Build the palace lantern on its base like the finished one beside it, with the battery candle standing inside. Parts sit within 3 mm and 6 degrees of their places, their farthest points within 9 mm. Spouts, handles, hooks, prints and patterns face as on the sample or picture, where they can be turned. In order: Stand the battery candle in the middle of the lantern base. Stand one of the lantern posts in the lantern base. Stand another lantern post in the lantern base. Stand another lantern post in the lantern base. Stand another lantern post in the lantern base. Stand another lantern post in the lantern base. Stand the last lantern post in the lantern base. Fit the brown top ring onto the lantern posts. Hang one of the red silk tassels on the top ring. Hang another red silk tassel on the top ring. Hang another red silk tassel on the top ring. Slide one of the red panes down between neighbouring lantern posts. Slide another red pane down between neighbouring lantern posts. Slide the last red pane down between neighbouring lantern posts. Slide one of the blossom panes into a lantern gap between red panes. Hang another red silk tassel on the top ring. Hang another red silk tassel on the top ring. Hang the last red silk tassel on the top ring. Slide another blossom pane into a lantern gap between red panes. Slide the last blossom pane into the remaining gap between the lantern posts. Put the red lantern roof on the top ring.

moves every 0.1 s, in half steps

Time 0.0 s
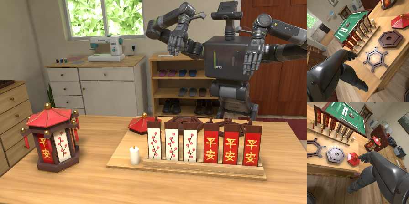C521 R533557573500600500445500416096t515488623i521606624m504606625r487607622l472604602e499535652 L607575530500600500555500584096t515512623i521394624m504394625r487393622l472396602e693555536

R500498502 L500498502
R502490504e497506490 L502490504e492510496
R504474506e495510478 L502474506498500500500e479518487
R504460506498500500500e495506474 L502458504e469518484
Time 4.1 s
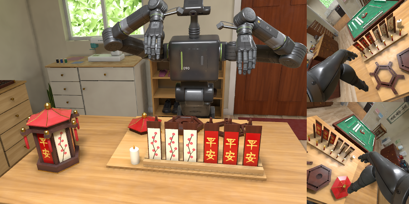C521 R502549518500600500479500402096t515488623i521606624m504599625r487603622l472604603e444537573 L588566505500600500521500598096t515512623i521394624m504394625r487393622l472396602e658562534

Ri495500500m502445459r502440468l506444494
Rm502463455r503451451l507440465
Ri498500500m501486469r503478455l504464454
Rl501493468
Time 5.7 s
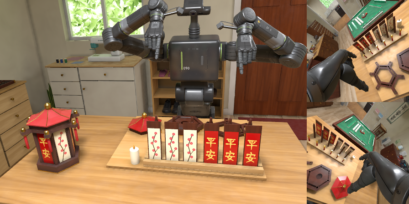C521 R503549518500600500479500402071t515488623i515605624m506544575r490540566l479539560e444537573 L588566505500600500521500598071t515512623i515395624m506457575r490460567l478461561e658562534

R487522475t500511501i500489501e491500510 L525506473498500500500t500489501i500512501e531496524
R478542455498500500500t500515501i500485501e488514505 L545512450496500502500t500485501i500515501e542504534
R471558438i500489500e488530497 L562518433494500502500i500511500
R468570426498500500500t500510500i500490500 L570522424494500502500t500490500i500511500
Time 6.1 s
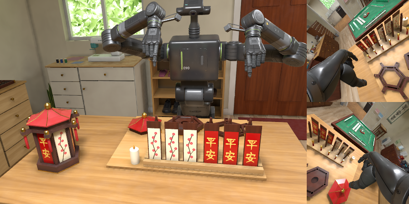C521 R499557510500600500479500402049t515503625i515589626m506544575r490540566l479539560e442540574 L596569496499600498521502598048t515497625i515411626m506457575r490460566l479461560e665563540

R464570422t500510500i500495500 L568522424494500502500t500489500i500512500
R462570422496500500500t500505500i500496500 L557516437494498500500t500488500i500511500
R462572424t500503500i500496500 L540510454494498500500t500490500i500511500
R462572424496500502500t500503500i500495500m500500499 L521504477t500491500i500505500
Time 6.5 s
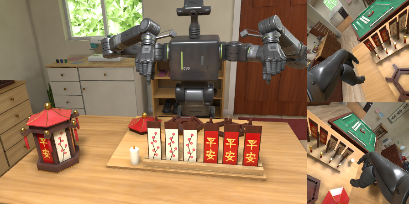C521 R491572493500600499479499402038t515511625i515583626m506544575r490540566l479539560e442549570 L608573482499600495520505598028t515484625i515425626m506457575r490460566l479461560e670567545

R464572424496500502500t500498500i499500500 Lt500500499
R464574422t500501500i500497500 L502498502t501491498i501513497m500500498r500500499l500500498
R464572422496500500500t501511499i501488499m500500498r500500498l500501498 Lt500498500i500502500m500500499r500499500l500500499
R462570422496500500500t500502500i500500499m500500501r500500501l500500499 Lt499497500i499499500r500500501
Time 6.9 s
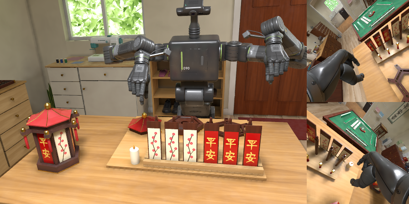C521 R484587477499600498479498402031t515514625i515577625m506544573r490540565l479539559e445556566 L609574481499600494520506598016t516477624i516435624m506457573r490460565l479461559e671567545

R464570422494500500500i500504500m500500501r500500501 Lt500493499i500505499r500500499
R464572420t499495500l500500501 Lt500499500i500498500m500500501r500500501
R466572422 Li500497501
R470574432496500500500 Lr500500501
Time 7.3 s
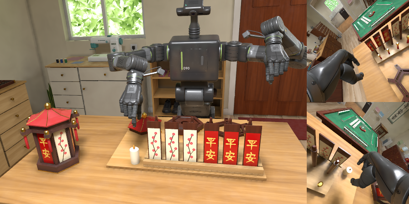C521 R476603460499600496479496402034t515513624i515580625m506544574r490540566l479539559e451564559 L609574481499600494520506598016t515475624i516431625m506457574r490460566l479461559e671567545

R477578451
R487570473
R497556490
R500530500
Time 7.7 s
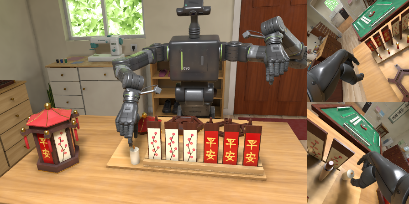C521 R473617453499600495479495402034t515513624i515580625m506544574r490540566l479539560e456571556 L609574481499600494520506598018t515476624i515430626m506457574r490460566l479461559e671567545

hold
hold
R500498502
L498498502
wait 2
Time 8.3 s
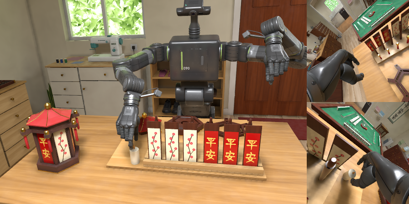C521 R473619453499600495479495402034t515513624i515580625m506544574r490540566l479539560e456572556 L609574481499600494520506598018t515476624i515430626m506457574r490460566l479461559e671567545

R498496504 L496494504
hold
hold
hold
R498522502t500505500i500496500
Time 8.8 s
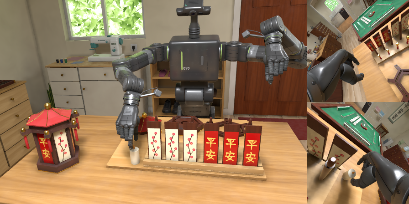C521 R473619453499600495479495402034t515513624i515580625m506544574r490540566l479539560e456572556 L609573481499600494520506598018t515476624i515430626m506457574r490460566l479461559e671567545

R498544504500500502500t500506500i500495500
R498554504i500495500
R498540502t500504500i500495500
R498524502t500504500i500495500
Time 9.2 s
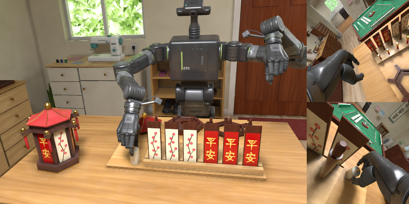C521 R473628453498600495479495402026t515519624i516575625m506544574r490540566l479539560e457576556 L609573481499600494520506598018t515476624i515430626m506457574r490460566l479461559e671567545

Rt500504500i500495500
R500498502498498500500t500504500i500495500
Rt500504500i499495500
Rt500501500i500498500
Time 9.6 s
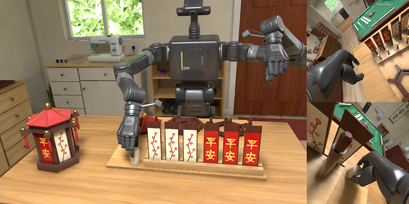C521 R473629453498600494480494402020t515522625i515570626m506544574r490540566l479539560e457577556 L609573481499600494520506598018t515476624i515430626m506457574r490460566l479461559e671567545

Rt500506499i500494499m500500499r500500499l500500499
R498496504t501511497i502488497m500500497r500500497l501500497
R498490504t501514497i502486496
R498474502m500500497r500500497l501501497
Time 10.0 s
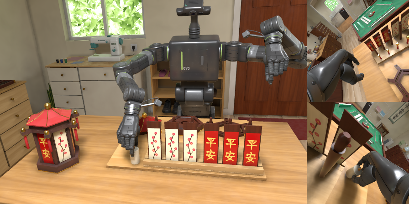C521 R472629453498600494480494402018t515523624i516569625m506544571r490540563l479539557e456576556 L609573481499600494520506598018t515476624i515430626m506457574r490460566l479461559e671567545

R500454502t501515497i501485496m500500497r500500497
R500424502m500500497l500500498
R502402504m500500497r500500497l500500498
R506388508
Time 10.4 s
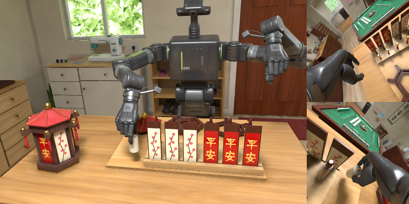C521 R473613453499600494480494402018t515523624i515568625m506544568r491540560l479540554e455570556 L609573481499600494520506598018t515476624i515430626m506457574r490460566l479461559e671567545

R513396521m500500497r500500497l500501498
R536430546
R558468573m500500497r499501498l500501498
R571494588
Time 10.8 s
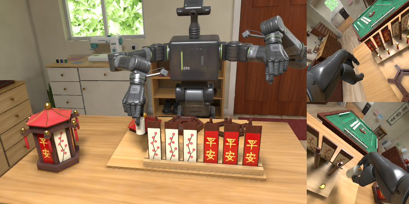C521 R482601463498600494480493402018t515523624i515568625m506544564r490541557l479541552e451563560 L609573481499600494520506598018t515476624i515430626m506457574r490460566l479461559e671567545

R573498592
R575500592t500516496m500501499r500501499
R575500592
R575500590
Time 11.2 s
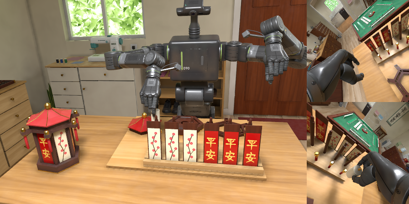C521 R497601482498600493480493402018t514523624i515568625m506545563r490541557l478541551e445562564 L609573481499600494520506598018t515476624i515430626m506457574r490460566l479461559e671567545

R575500590t501515497r500502499
R575500590
R573500590
R575500590
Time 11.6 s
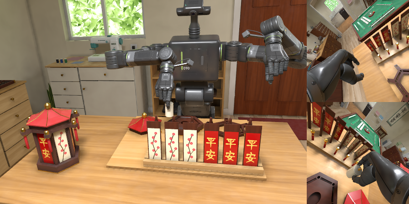C521 R512601500498600493480493402019t514523624i515568625m506545563r490543556l478541551e446561563 L609573481499600494520506598018t515476624i515430626m506457574r490460566l479461559e671567545

R575500590
R575500590
R572504586
R553520565
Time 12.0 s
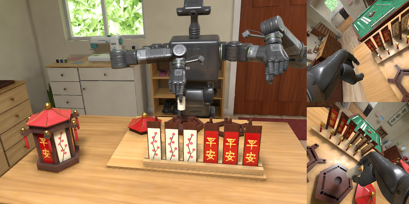C521 R527602517498600493480493402019t514523624i515568625m506545563r490543556l478541551e453560558 L609573481499600494520506598018t515476624i515430626m506457574r490460566l479461559e671567545

R532538542
R513546519
R504546506
R498544502
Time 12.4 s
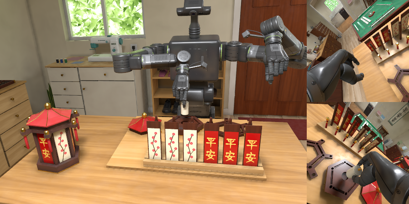C521 R530611520498600494480494402019t514523624i515568625m506545563r490543556l478541551e457564555 L609573481499600494520506598018t515476624i515430626m506457574r490460566l479461559e670567545

R498546504
R498540502
R500534502
R500520502
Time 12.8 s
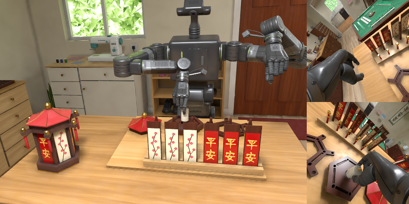C521 R530620520498600494480494402019t514523624i515568625m506545563r490543556l478541551e457569555 L609573481499600494520506598018t515476624i515430626m506457574r490460566l479461559e670567545

hold
R498498502
hold
R498498502
R498504502
R498510502498500502500
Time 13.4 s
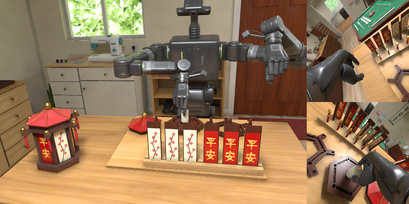C521 R530621520498600494480494402019t514523624i515568625m506545563r490543556l478541551e457570555 L609573481499600494520506598018t515476624i515430626m506457574r490460566l479461559e670567545

R498512502
R498512502
R498512502
R498514502
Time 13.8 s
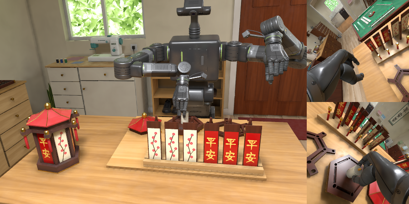C521 R530624520498600493480493402019t514523624i515568625m506545563r490543556l478541551e457571555 L609573481499600494520506598018t515476624i515430626m506457574r490460566l479461559e670567545

R500514502
R500514502
hold
R498502502
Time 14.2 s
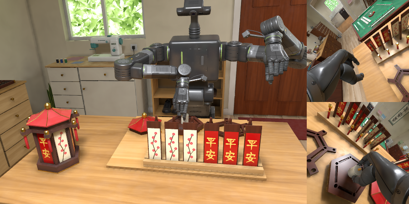C521 R530626520498600493480493402019t514523624i515568625m506545563r490543556l478541551e457573555 L609573481499600494520506598018t515476624i515430626m506457574r490460566l479461559e670567545

hold
hold
Rt501508499i501493499
R498500502t500499500i500499500
Ri500501500
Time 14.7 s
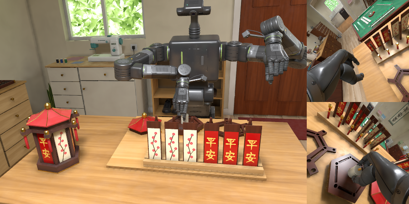C521 R530626520498600493480493402020t514522625i515570626m506545563r490543556l478541551e457573555 L609573481499600494520506598018t515476624i515430626m506457574r490460566l479461559e670567545

Rt500498500i500501500
R500496502t500498500i500502500
R500492502t500497500i500502500
R500482502t500494500i500507500m500499504r500498504l500499502
